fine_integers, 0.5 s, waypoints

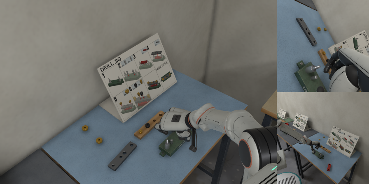R 585 -106 57, 22 -25 -94, 80 60 2, 28, tips 23 32 155, 24 101 156, 9 62 105, -14 58 93, -30 57 83. Base. Camera -98 388 1082, 67 -32 -67, -47 -88 -4
58452,-10612,5710,12583,25203,-1862,2784,2300,3216,15473,2350,10093,15614,874,6165,10509,-1379,5770,9318,-3031,5651,8330,0,0,0

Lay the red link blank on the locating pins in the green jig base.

59768,-21466,9536,19340,21357,-2209,2758,2316,3257,15396,2342,10017,15648,918,6137,10522,-1379,5672,9351,-3041,5548,8460,2,-3,0
